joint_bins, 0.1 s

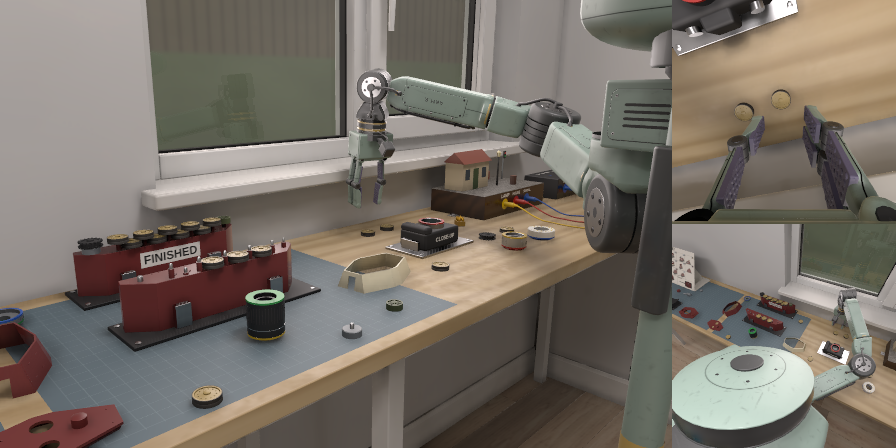R joints 37 102 -79 80 -85 98 -131, 829 39 870, 13 0 -99, 8 100 1, 46. Torso joints 526. Base. Camera -202 725 1113, 84 -49 -24, -51 -86 0

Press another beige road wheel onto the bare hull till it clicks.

130 124 126 132 126 123 121 98 128 128 128 128
